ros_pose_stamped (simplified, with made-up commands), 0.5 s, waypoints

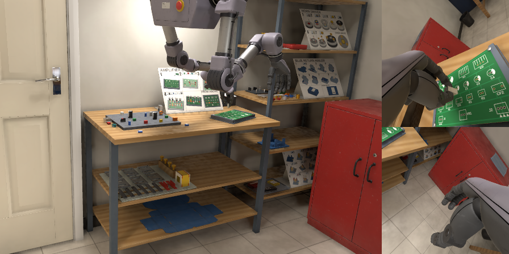R 313 -288 283, -21 -5 -98, 98 0 -21, 60, tips 15 9 125, 24 84 126, 5 84 125, -14 85 122, -36 84 110. L 569 175 90, 32 -3 -95, -36 92 -16, 0, tips 15 -37 124, 21 -56 125, 5 -45 63, -12 -43 56, -28 -40 51. Base. Camera -1194 -1232 564, 69 67 -27, 71 -70 6
right_pose: {position: {x: 0.3133, y: -0.2876, z: 0.2834}, orientation: {x: -0.701, y: -0.704, z: 0.093, w: 0.055}}
right_gripper: {position: 0.0600}
right_thumb: {thumb_x: 0.0153, thumb_y: 0.0092, thumb_z: 0.1246}
right_index: {index_x: 0.0239, index_y: 0.0842, index_z: 0.1257}
right_middle: {middle_x: 0.0050, middle_y: 0.0842, middle_z: 0.1253}
right_ring: {ring_x: -0.0142, ring_y: 0.0848, ring_z: 0.1217}
right_little: {little_x: -0.0359, little_y: 0.0844, little_z: 0.1095}
left_pose: {position: {x: 0.5687, y: 0.1753, z: 0.0899}, orientation: {x: -0.196, y: 0.967, z: -0.049, w: 0.157}}
left_gripper: {position: 0.0000}
left_thumb: {thumb_x: 0.0154, thumb_y: -0.0372, thumb_z: 0.1238}
left_index: {index_x: 0.0212, index_y: -0.0555, index_z: 0.1251}
left_middle: {middle_x: 0.0050, middle_y: -0.0448, middle_z: 0.0630}
left_ring: {ring_x: -0.0118, ring_y: -0.0426, ring_z: 0.0556}
left_little: {little_x: -0.0277, little_y: -0.0398, little_z: 0.0508}
base: {forward: 0.0000, left: 0.0000, turn_left: 0.000}

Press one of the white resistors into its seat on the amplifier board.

right_pose: {position: {x: 0.3133, y: -0.2868, z: 0.2834}, orientation: {x: -0.701, y: -0.705, z: 0.092, w: 0.055}}
right_gripper: {position: 0.0597}
right_thumb: {thumb_x: 0.0154, thumb_y: 0.0088, thumb_z: 0.1245}
right_index: {index_x: 0.0240, index_y: 0.0844, index_z: 0.1257}
right_middle: {middle_x: 0.0050, middle_y: 0.0837, middle_z: 0.1253}
right_ring: {ring_x: -0.0146, ring_y: 0.0855, ring_z: 0.1217}
right_little: {little_x: -0.0358, little_y: 0.0843, little_z: 0.1097}
left_pose: {position: {x: 0.5676, y: 0.1746, z: 0.0608}, orientation: {x: -0.192, y: 0.967, z: -0.050, w: 0.158}}
left_thumb: {thumb_x: 0.0193, thumb_y: -0.0551, thumb_z: 0.1168}
left_index: {index_x: 0.0202, index_y: -0.0379, index_z: 0.1169}
left_ring: {ring_x: -0.0115, ring_y: -0.0418, ring_z: 0.0564}
left_little: {little_x: -0.0274, little_y: -0.0399, little_z: 0.0508}
base: {forward: -0.0002, left: -0.0002, turn_left: 0.000}
